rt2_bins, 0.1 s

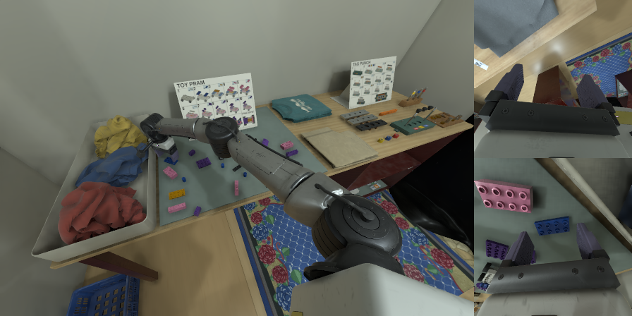R 688 -443 54, 0 0 -100, 100 -1 0, 76. L 366 446 307, 0 0 -100, 0 -100 0, 94. Head -69 47. Camera 189 -74 598, 25 -63 -73, -93 -36 0

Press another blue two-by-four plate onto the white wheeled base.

0 128 128 126 128 128 128 49 128 128 128 128 128 128 0 128 128
